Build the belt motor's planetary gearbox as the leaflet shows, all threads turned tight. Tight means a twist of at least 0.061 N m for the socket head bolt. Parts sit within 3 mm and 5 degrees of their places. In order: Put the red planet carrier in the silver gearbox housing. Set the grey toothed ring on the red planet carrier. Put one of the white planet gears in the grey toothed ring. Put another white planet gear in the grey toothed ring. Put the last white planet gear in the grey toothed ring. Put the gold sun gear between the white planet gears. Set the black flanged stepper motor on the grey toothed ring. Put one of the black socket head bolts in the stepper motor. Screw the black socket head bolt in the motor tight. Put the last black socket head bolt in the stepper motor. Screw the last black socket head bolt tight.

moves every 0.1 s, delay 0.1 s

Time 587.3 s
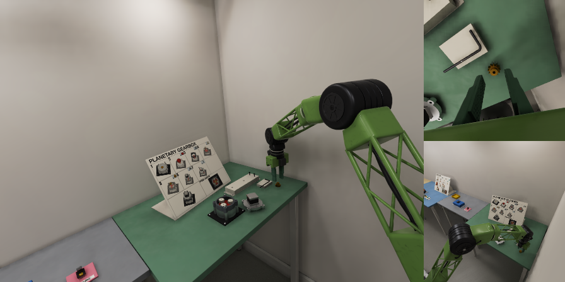C515 R573632491500600500589500545037e594524386

hold
R500503500500497500500
R500507500500494500500
R500511500500493500500
R500513499500494500500
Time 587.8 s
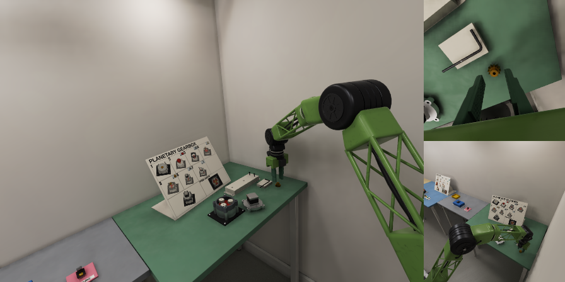C515 R573634491500600500587500549037e594525386

R499515499
R499514500500499500500
R500509500
hold
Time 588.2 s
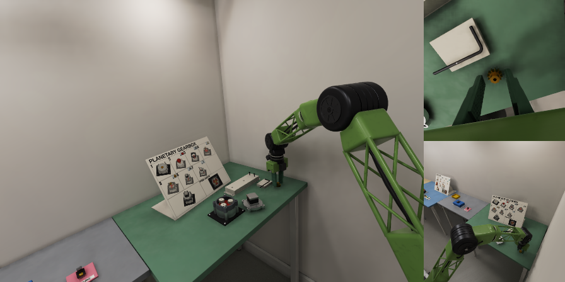C515 R573639491500600500585500553037e593526388

hold
hold
R500500500500500500463
hold
hold
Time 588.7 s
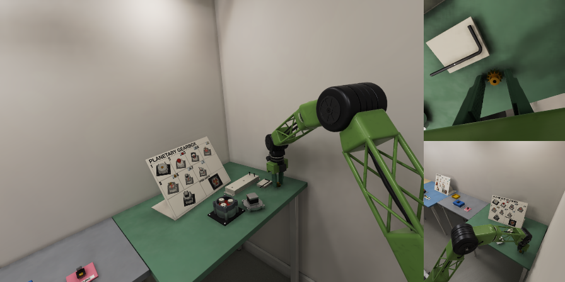C515 R573640491500600500584500553028e593526388

hold
hold
hold
R500495500
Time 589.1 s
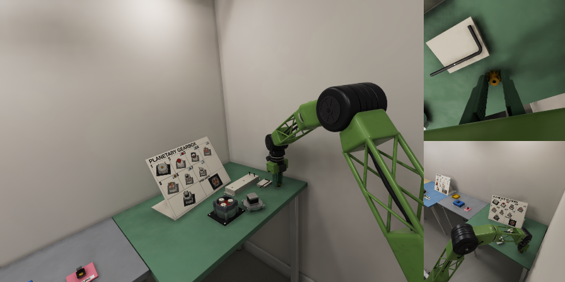C515 R573640491500600500584500553025e593526388

R500486500
R500474500
R500464500
R493461495500499500500
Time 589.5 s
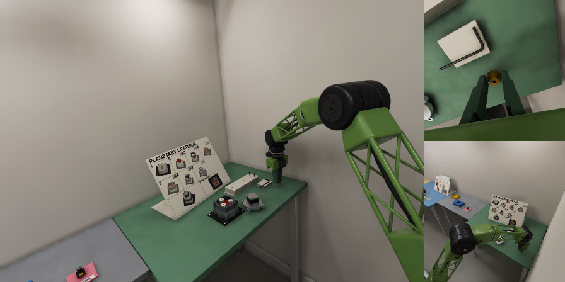C515 R573630491500600500585500553025e594524385

R481467487
R468479479500498499500
R460490472500497500500
R456497469500497500500
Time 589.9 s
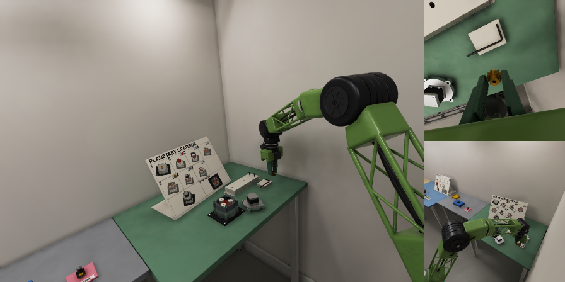C515 R561621482500600501583499556025e589519377

R455498469499497500500
R454498469499497500500
R454499469500497501500
R454499468500497501500
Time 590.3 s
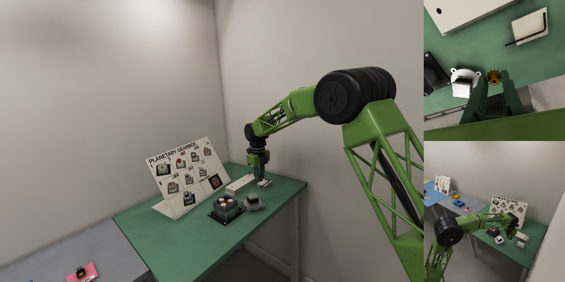C515 R544620471501600500581499559025e583517371

R455498468500497500500
R456499469499497500500
R458499471499497501500
R465499476
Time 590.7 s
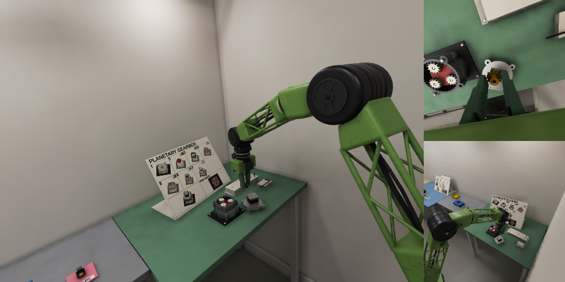C515 R525620458500600500578500563025e575514363

R475499482500499500500
R486500490500499500500
R494500496
hold
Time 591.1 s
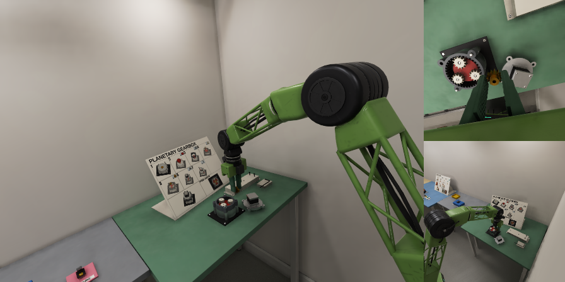C515 R515619451500600500577500564025e570513359

hold
B500500505
B500500517
B500500529
B500500530
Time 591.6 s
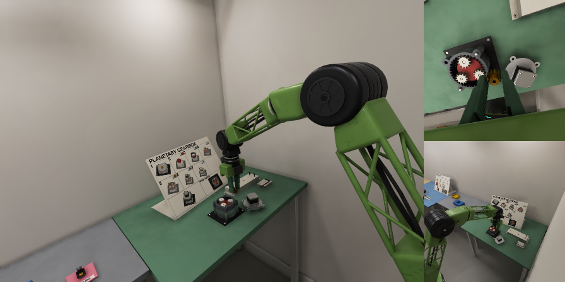C515 R510619448500600500575500567025e566513357

B500500518
hold
hold
hold
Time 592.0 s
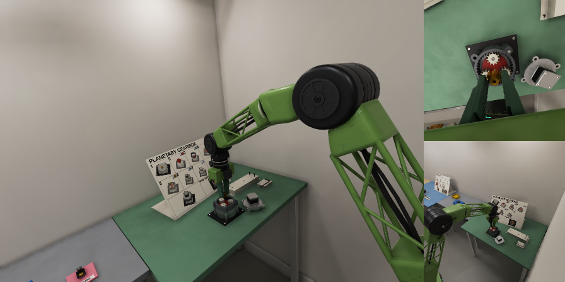C515 R502619443500600500571500570025e564513355

hold
hold
R500503500
R500507500
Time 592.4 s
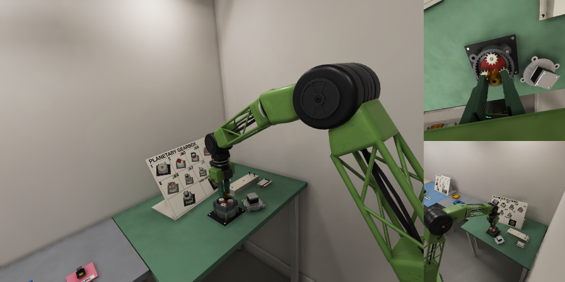C515 R502620443500600500572500570025e564514355

R500509500500499500500
R500507500
R499504500
hold
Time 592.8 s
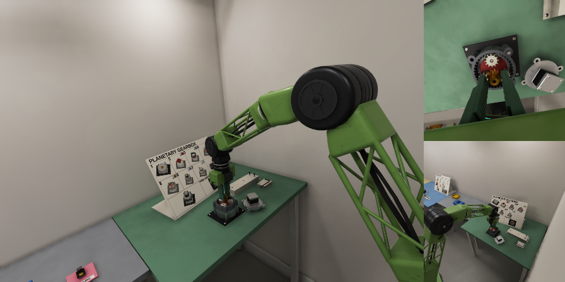C515 R502623443500600500571500570025e563514356

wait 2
R500501500
R500503500
R500504500
R500505500
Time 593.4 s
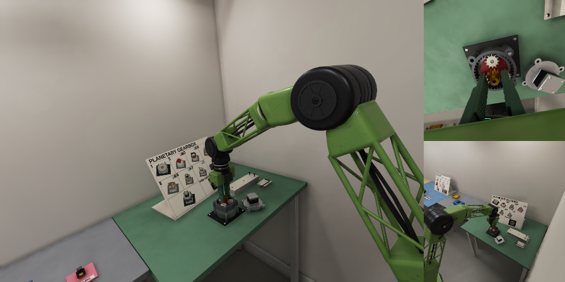C515 R502624443500600500571500570025e563514356

R501505500
R500505500
R500504500
R500506500
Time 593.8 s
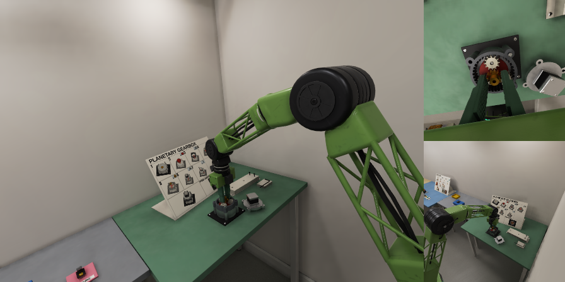C515 R502625443500600500571500570025e562515356

R500507500
R500500500
hold
hold
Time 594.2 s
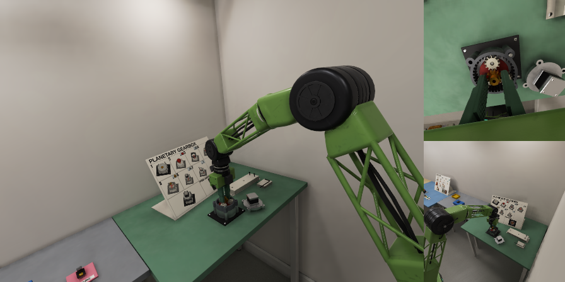C515 R502625443500600500571500570025e562515356

hold
hold
hold
hold
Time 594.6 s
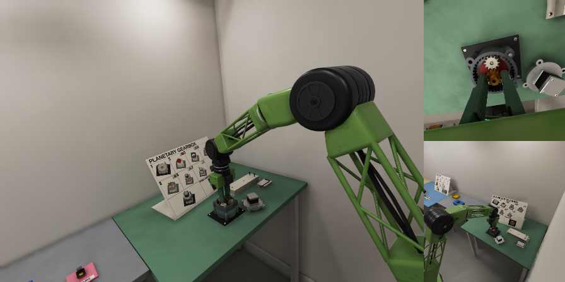C515 R502625443500600500571500570025e562515356

R500501500
hold
R500502500
hold
hold
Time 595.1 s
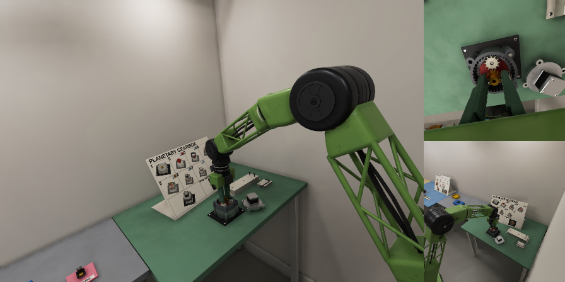C515 R502625443500600500571500570025e562515357

hold
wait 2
R501503500
R500502499
hold
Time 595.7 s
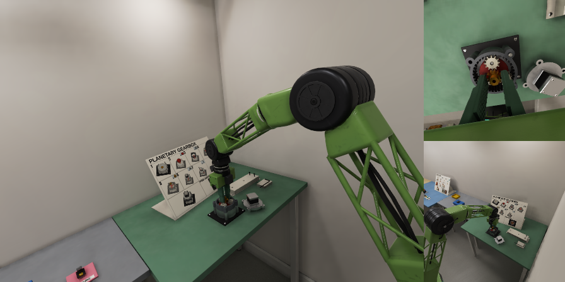C515 R502625443500600500571500570025e562515356

R499502500
R499502500
R499503501
hold
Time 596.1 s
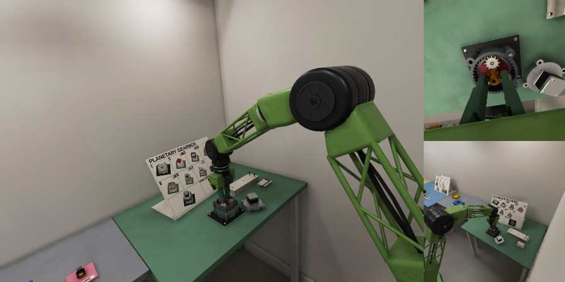C515 R502625443500600500571500570025e562515356

R500502502
R501502501500500501500
R502502501
R502502500
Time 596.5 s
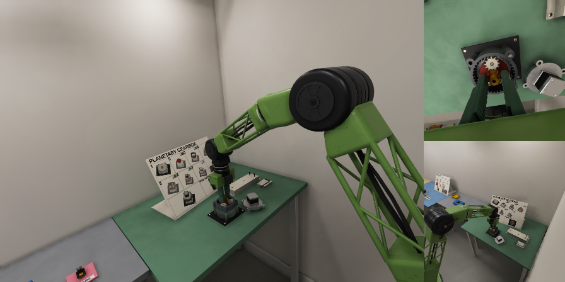C515 R502625443500600500571500570025e562515357

R501502499
hold
R501502498
hold
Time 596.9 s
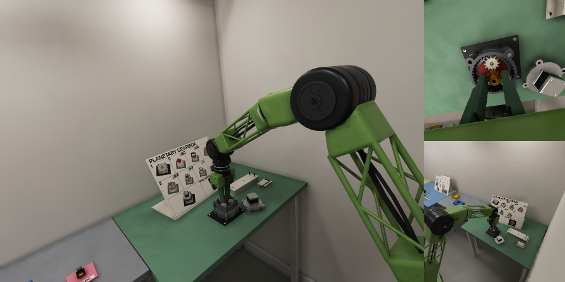C515 R502625443499600500571500570025e563514356

R500503498
R498502498
hold
R498502500
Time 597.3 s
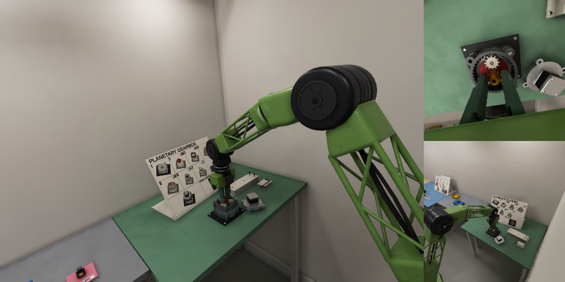C515 R502625442499600500571500570025e563514356

R498502500
R498502500
R500501501
hold
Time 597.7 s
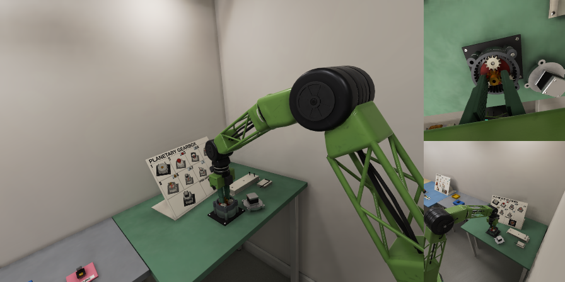C515 R501626442499600500571500570025e562515356

R500502500
R500502499
R500502500
R500502500
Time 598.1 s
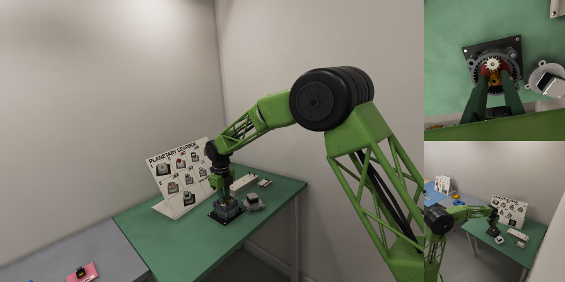C515 R501627442499600500571500570025e562515357

R500502500
R500502500
R500503500
hold
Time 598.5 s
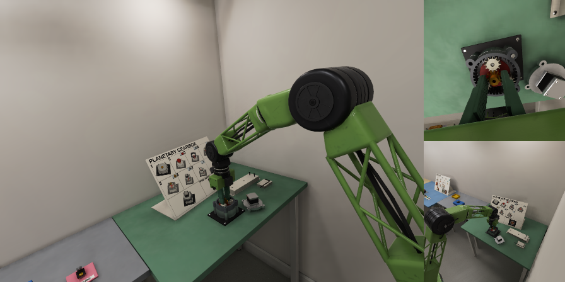C515 R501627442500600500571500570025e562515357

R500504500
R500503500
hold
R500502500
R500502500500500499500
R500500500500500500500
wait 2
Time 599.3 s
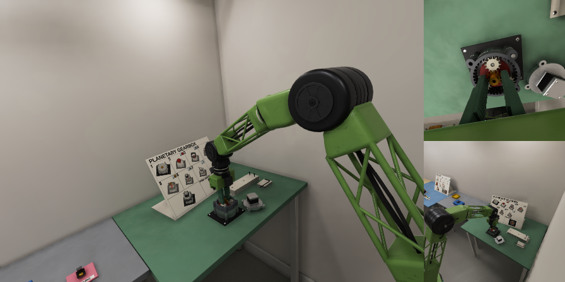C515 R501627442500600500571500570025e562515357

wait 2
R500500500500500500510
R500499500500500500507
hold
R500499500
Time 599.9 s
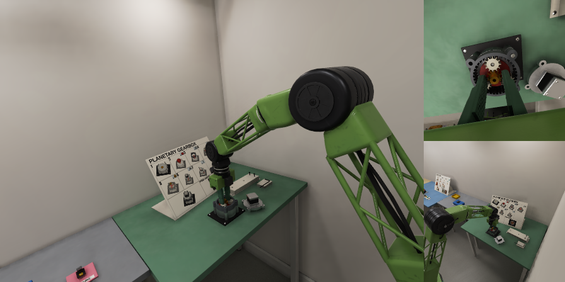C515 R501627442500600500571500570032e562515357

R500492500
R500483500
R500479500
R500482500
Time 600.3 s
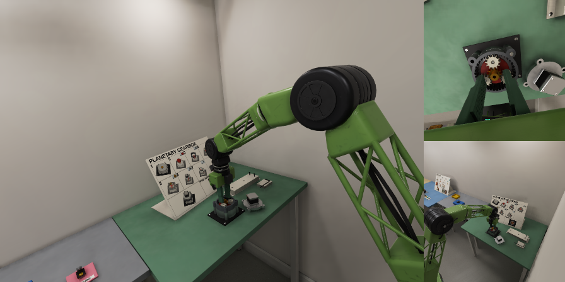C515 R501623442500600500571500570032e563514356

R500489500
R500496500
hold
hold
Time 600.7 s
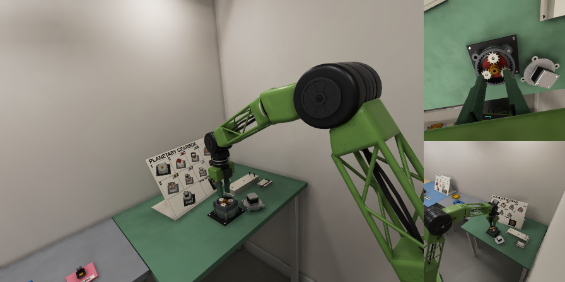C515 R501618442500600500571500570032e564513354

R505500502502503501532
R511500504503506502500
R520499506505510503500
R525501509507513504500
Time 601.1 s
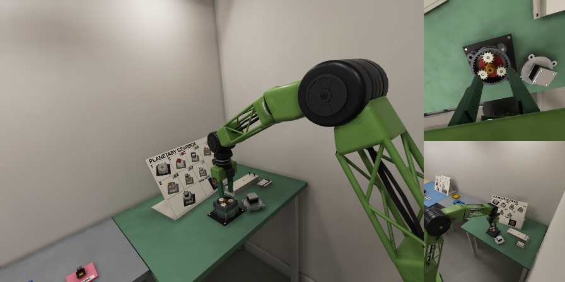C515 R505618444498600503575500566053e566512353

R529500510509515505500
R531501511509516505500
R532502511509517504500
R531503511509517504500
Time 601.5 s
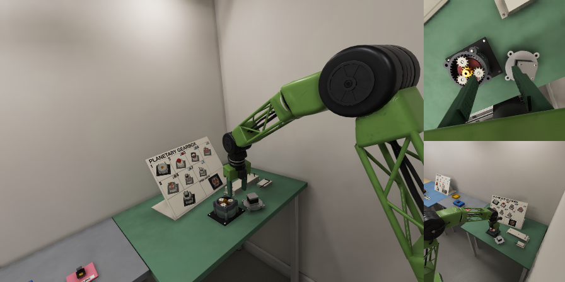C515 R519619449493598519590498544064e576507347

R530504510509516505500
R528503509508514505500
R522502507507511503500
R514503505504507501500
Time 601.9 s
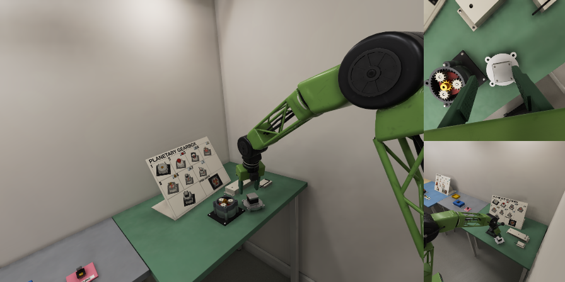C515 R530620452492595530597500526064e581504344

R507501502502504501500
hold
hold
hold
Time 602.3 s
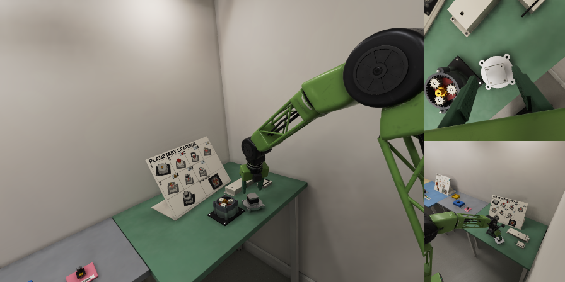C515 R532621453492594533598501521064e583504342

R501509500500500499500
R501518501
R500522501
R500520500
R499519500
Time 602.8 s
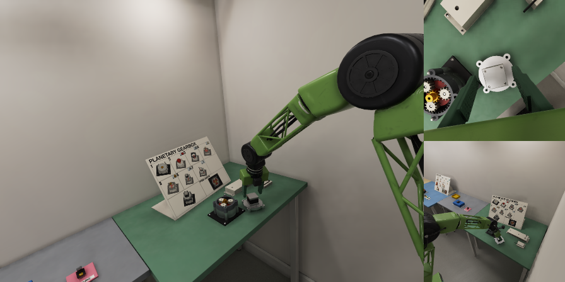C515 R533627453493594533598500521064e581505346

R500517500
R500509500
R500503500
hold
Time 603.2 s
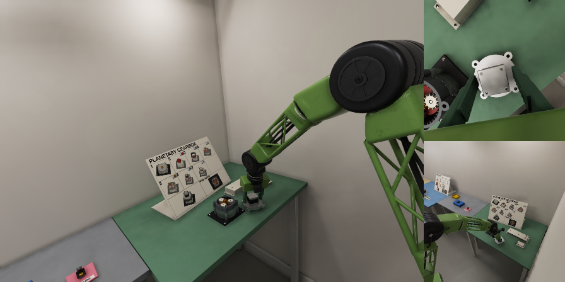C515 R532633453493594533598500521064e580506348

hold
R500500500500500500460
R500500500500500500460
R500500500500500500460
R500500500500500500460
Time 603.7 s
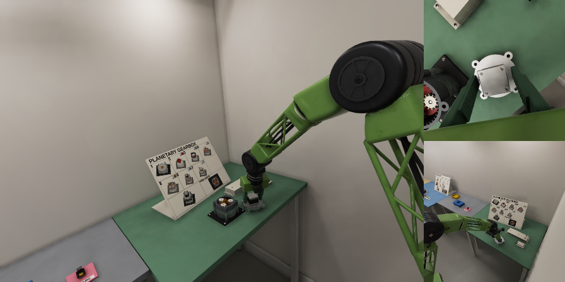C515 R532633453493594533598500521050e580506348

R500500500500500500460
R500500500500500500490
R500500500500500500490
R500500500500500500490
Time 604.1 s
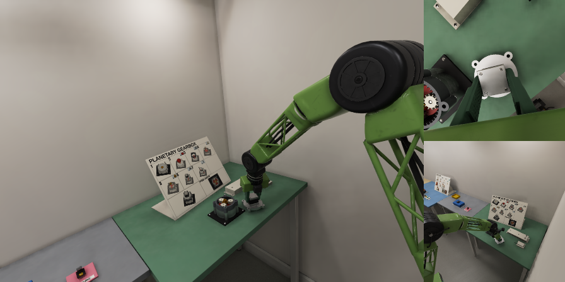C515 R532633453493594533598500521042e580506348

R500495500
R500487500
R500476500
R500465500
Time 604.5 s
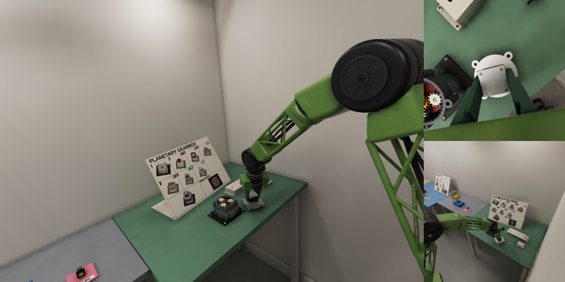C515 R532630453493594533598500521041e580506347

R499459499500499500500
R495459498
R486468496500496500500
R477481494501489500500
